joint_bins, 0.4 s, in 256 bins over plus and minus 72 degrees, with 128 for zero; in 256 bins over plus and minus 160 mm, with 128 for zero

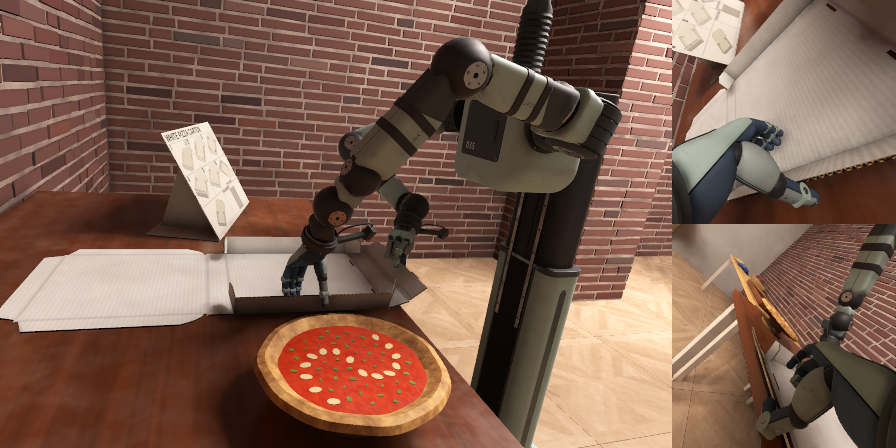R joints 67 22 36 127 -63 44 -138, 310 45 837, 28 37 -89, 56 69 47, 32, tips 15 8 91, 13 69 91, 5 36 62, -9 33 56. L joints 109 6 11 82 -9 -18 -67, 532 133 824, -8 24 -97, -38 89 25, 77, tips 13 5 104, 17 -89 103, 4 -81 105, -10 -84 102. Torso joints 758. Base. Camera 745 879 1207, -30 -91 -29, -95 29 10

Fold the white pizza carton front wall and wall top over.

142 128 136 134 141 149 146 97 127 128 128 128 128 128 128 128 128 128 128 128 130 129 131 135 134 138 140 250 128 128 128 129 132 130 127 126 128 128 128 128 128 128 128 128
